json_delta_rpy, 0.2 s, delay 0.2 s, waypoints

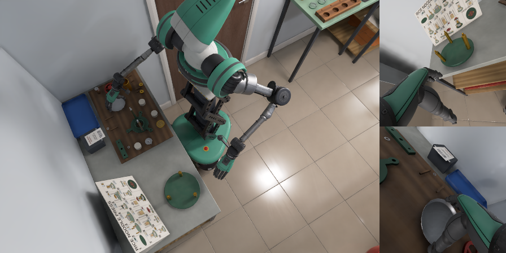R 457 -377 22, 0 -1 -100, 100 7 0, 96, tips 15 -18 120, 22 111 122, 4 108 124, -12 104 122, -28 102 103. L 234 441 119, -1 0 -100, -98 -17 1, 96, tips 15 12 123, 21 -106 124, 4 -106 125, -13 -107 122, -28 -104 102. Base. Camera 550 653 1609, -21 -33 -92, -76 64 -5

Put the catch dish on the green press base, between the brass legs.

{"right": {"position": {"x": 1.3, "y": 1.5, "z": 6.0}, "rotation": {"roll": 0.0, "pitch": 0.2, "yaw": -0.1}, "thumb": {"thumb_x": -1.0, "thumb_y": 7.5, "thumb_z": 2.0}, "index": {"index_x": -0.3, "index_y": -9.6, "index_z": 3.4}, "middle": {"middle_x": 0.2, "middle_y": -4.5, "middle_z": 1.0}, "ring": {"ring_x": 0.1, "ring_y": -2.7, "ring_z": 0.8}}, "left": {"position": {"x": 1.0, "y": -0.6, "z": -0.8}, "rotation": {"roll": 0.1, "pitch": -0.1, "yaw": -0.4}}, "base": {"forward": 0.0, "left": -0.4, "turn_left": 0.0}}
